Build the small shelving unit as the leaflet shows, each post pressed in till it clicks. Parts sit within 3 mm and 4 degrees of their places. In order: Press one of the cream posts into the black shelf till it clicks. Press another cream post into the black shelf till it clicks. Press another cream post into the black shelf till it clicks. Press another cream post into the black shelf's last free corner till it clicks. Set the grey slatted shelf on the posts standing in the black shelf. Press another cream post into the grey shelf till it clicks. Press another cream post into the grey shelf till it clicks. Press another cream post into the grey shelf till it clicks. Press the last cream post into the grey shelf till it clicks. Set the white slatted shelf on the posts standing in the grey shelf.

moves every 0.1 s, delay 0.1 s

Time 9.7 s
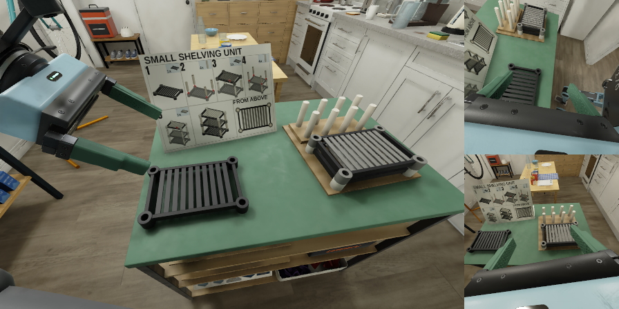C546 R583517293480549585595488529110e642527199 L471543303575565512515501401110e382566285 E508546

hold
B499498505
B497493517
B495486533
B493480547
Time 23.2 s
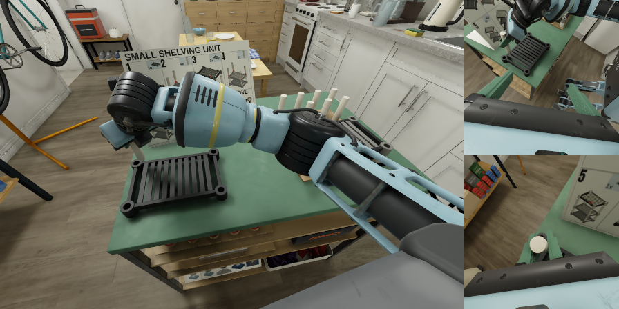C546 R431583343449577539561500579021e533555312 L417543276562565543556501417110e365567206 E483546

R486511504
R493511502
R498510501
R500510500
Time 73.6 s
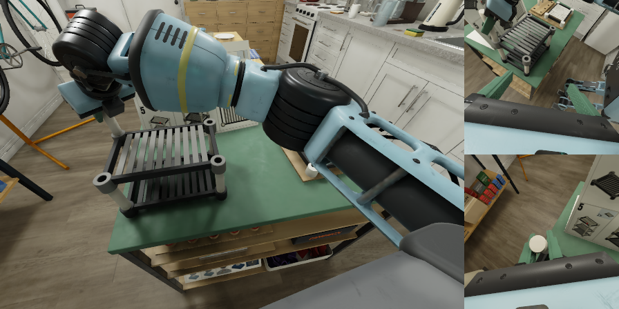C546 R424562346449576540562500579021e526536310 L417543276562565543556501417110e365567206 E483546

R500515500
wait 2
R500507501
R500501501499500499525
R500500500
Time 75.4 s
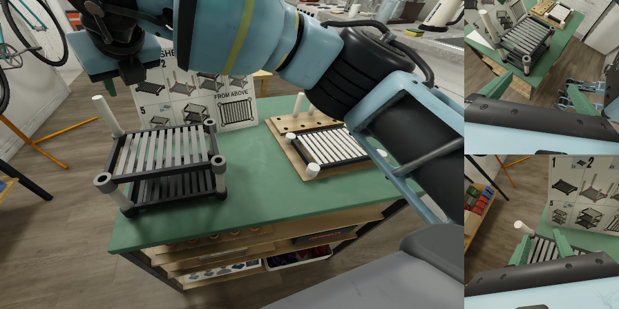C546 R448544344458576549576501565046e544526315 L417543276562565543556501417110e365567206 E483546

R554508518499509499500
R553510520499509499500
R552511521499509499500e544505501
R550512522499508499500
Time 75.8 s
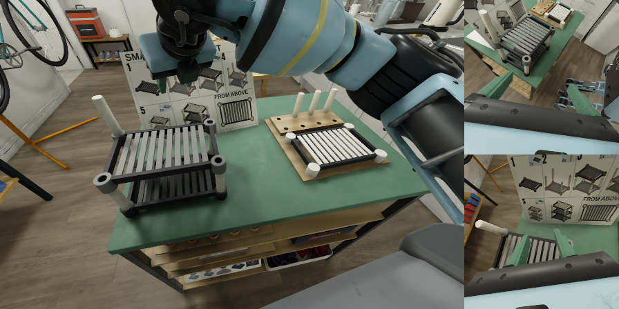C546 R471547351465577553584501554049e563529318 L417543276562565543556501417110e365567206 E483546

R550512524499508499500
R549514526499508500500
R547515527500509500500
R546515527500509499500
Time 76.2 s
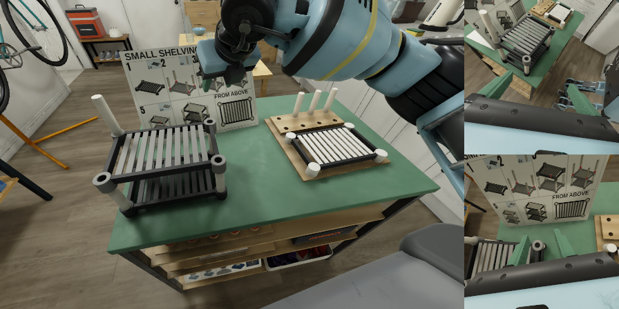C546 R494552361472578556590501543049e581532317 L417543276562565543556501417110e365567206 E483546

R546516528500508499500
R546516529499508500500
R546516529499509500500e525506491
R546515528500509499500
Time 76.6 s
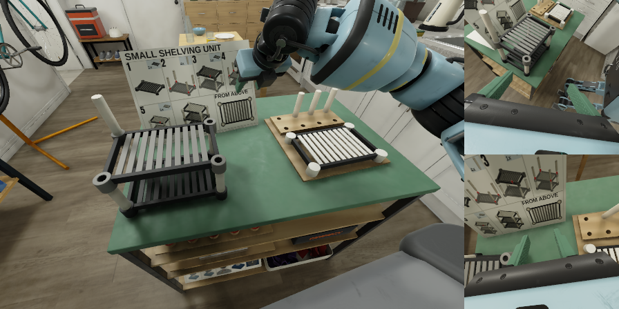C546 R514559373480579559595501531049e594537314 L417543276562565543556501417110e365567206 E483546

R546515527500508499500
R546516528500508500500
R546515528500509500500
R546515528500509500500
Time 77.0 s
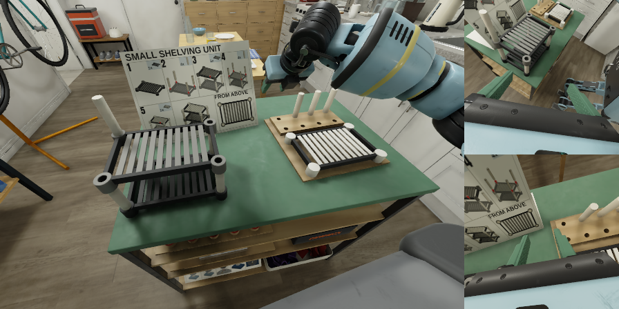C546 R535566386488579560598500519049e603541310 L417543276562565543556501417110e365567206 E483546

R545515528500508500500
R544515527500508500500e509501495
R540514524500507499500e505501497
R532510519500506499500
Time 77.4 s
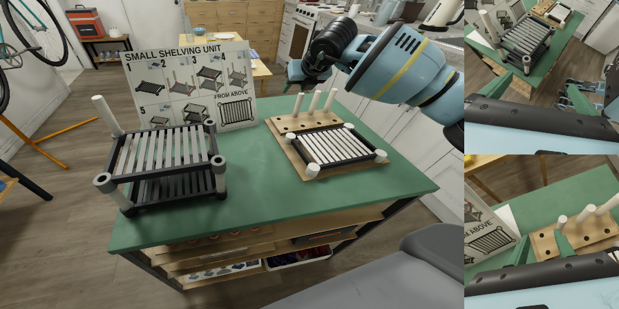C546 R555572398496579561600500506049e608542308 L417543276562565543556501417110e365567206 E483546

R522507513500504500500
R511504506500502500500
R504501502
hold
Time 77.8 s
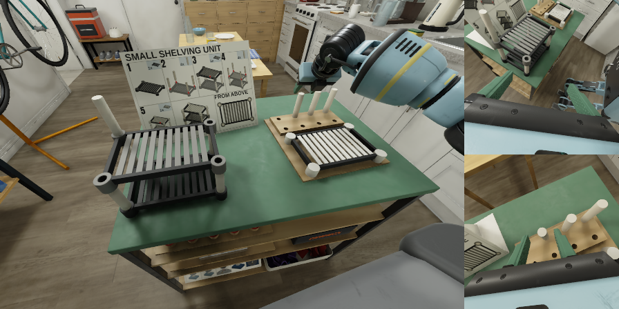C546 R565576404500579561600500500049e608544308 L417543276562565543556501417110e365567206 E483546

hold
R499507503
R500515507
R500523511
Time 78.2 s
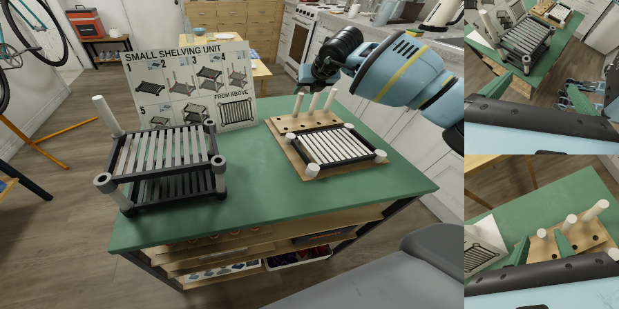C546 R565578405500579561600500500049e608545308 L417543276562565543556501417110e365567206 E483546

R500527512500500500495
R499525511
R500521508500500500496
R499517506
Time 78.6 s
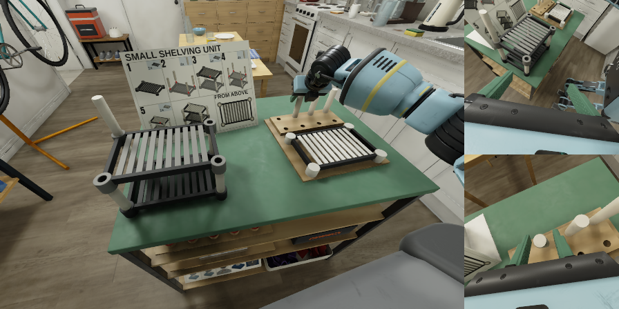C546 R565589410500579561600500500040e604549309 L417543276562565543556501417110e365567206 E483546

R500515504
R500508502
hold
hold
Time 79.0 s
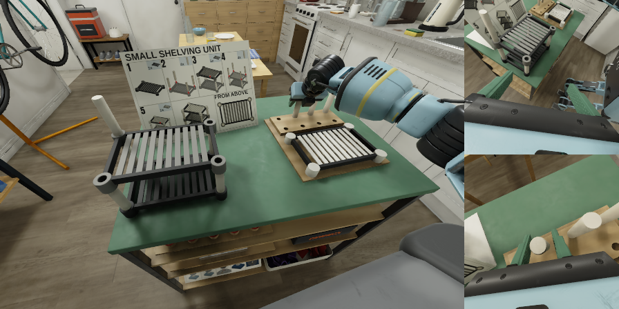C546 R565594411500579561600499500040e602551310 L417543276562565543556501417110e365567206 E483546

R500500500501500500460
hold
hold
hold
hold
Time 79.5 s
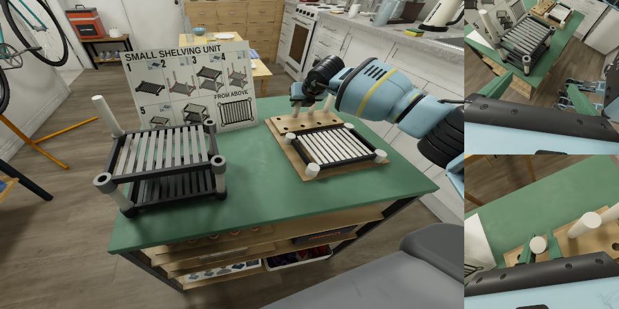C546 R565594411500579562600499500021e603551310 L417543276562565543556501417110e365567206 E483546

hold
R500489500500498500500
R498477499500496500500
R490469492500493500500
R480468484499491500500
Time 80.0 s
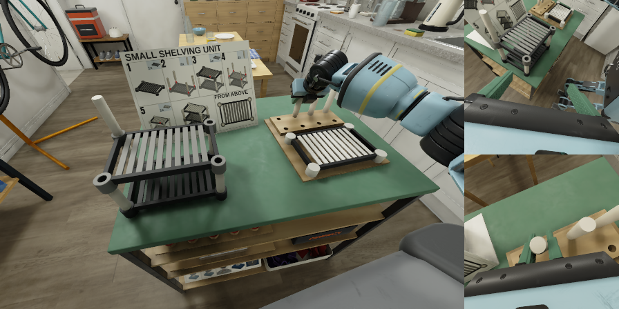C546 R565589411499579562600500503021e603550310 L417543276562565543556501417110e365567206 E483546

R471472477499490500500e507488496
R465477471500491500500e506490497
R462481468500491500500e504492498
R461483467499491500500
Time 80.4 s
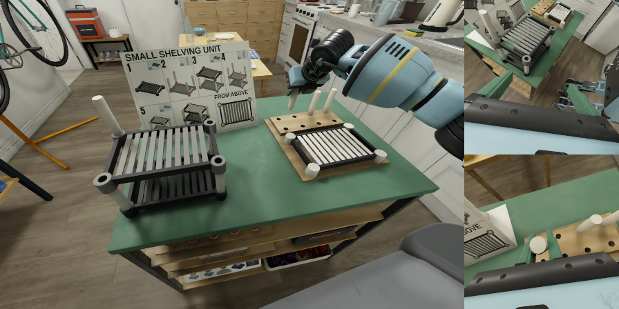C546 R553577402490579561599500517021e606545309 L417544276562565543556501417110e365567206 E483546

R460483467499490500500
R460483467500490500500
R461483467500491500500
R461483467500491500500
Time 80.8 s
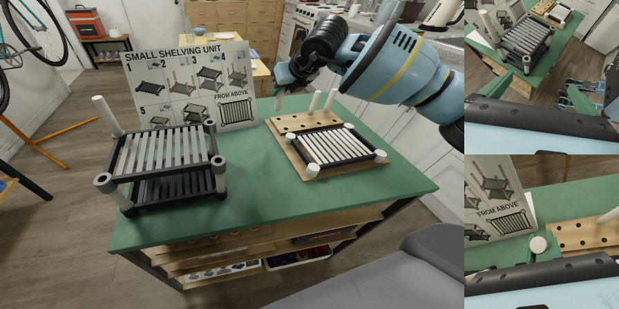C546 R536569387481579558595500531021e605542309 L417543276562565543556501417110e365567206 E483546

R460483467500490500500e488490506
R460483467499490500500
R460483467499490501500
R461485467500491501500
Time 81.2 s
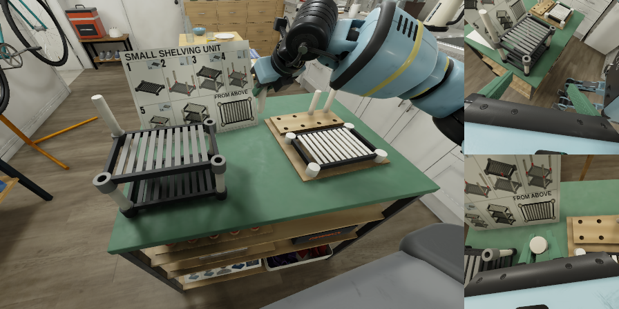C546 R518561372473579555590500544021e600538312 L417543276562565543556501417110e365567206 E483546

R461487466500491500500
R459488465500490500500
R459490465500490500500e476490507
R460492465500491500500
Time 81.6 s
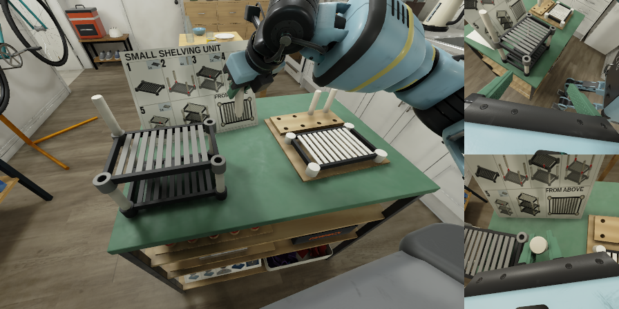C546 R500555358465579550582500557021e591535315 L417543276562565543556501417110e365567206 E483546

R459494465500490500500
R459496465500490500500
R459498465499491500500
R459499464500490500500
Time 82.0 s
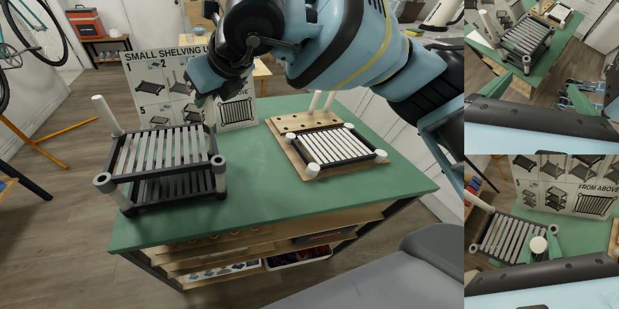C546 R482553342458579545573500568021e578532318 L417543276562565543556501417110e365567206 E483546

R459500464500490501500
R459501464500491501500e465494500
R459501465500491500500
R460500465500490500500
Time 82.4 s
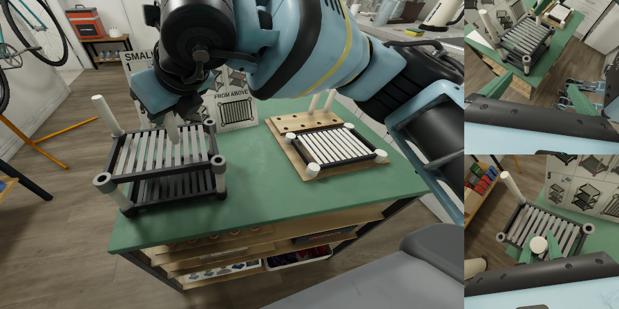C546 R464553326452579538563500578021e563530319 L417543276562565543556501417110e365567206 E483546

R462501466500491500500
R464500469500492501500
R472500475500493501500
R481500483500495500500
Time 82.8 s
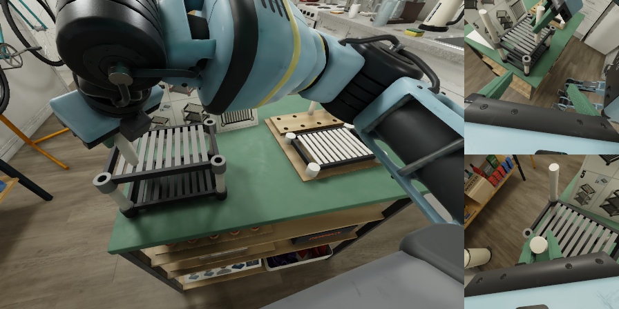C546 R447553312447579532552500585021e547529316 L417543276562565543556501417110e365567206 E483546

R491500492
hold
R500500500
hold
R498500500
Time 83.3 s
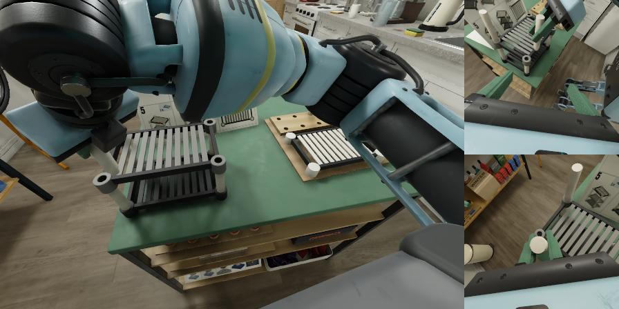C546 R441553307446579529548500588021e541529315 L417543276562565543556501417110e365567206 E483546

R491502501
R482504503
R478507504
R479509503
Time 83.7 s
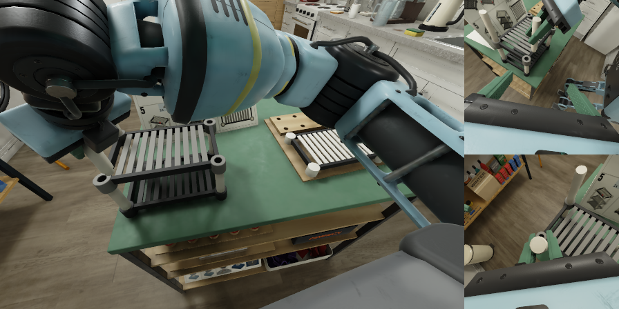C546 R437554308446579529548500588021e538529314 L417543276562565543556501417110e365567206 E483546

R485510502
R493510501
R498510500
R499510500
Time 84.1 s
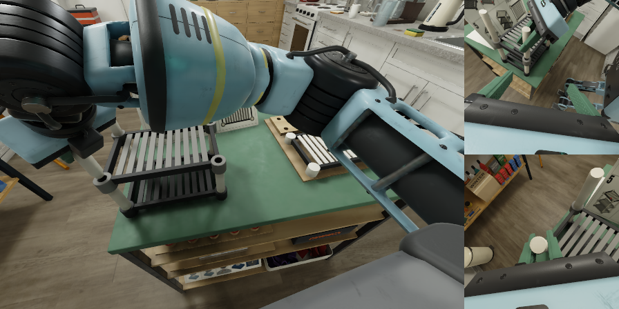C546 R431558309446579530548500588021e533531312 L417543276562565543556501417110e365567206 E483546

R500511501
R500512500
R500513500
R500513500
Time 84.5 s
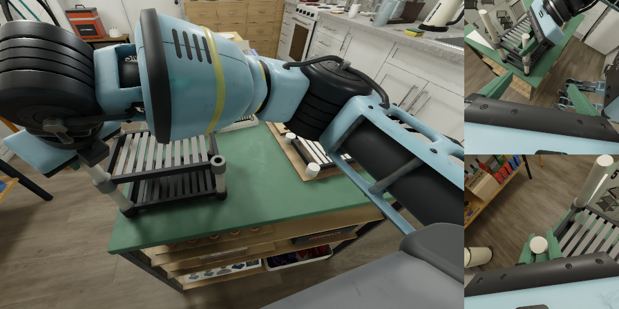C546 R431563309446579530548500588021e533534313 L417543276562565543556501417110e365567206 E483546

R500514500
hold
hold
R500507500
R500501500499500499525
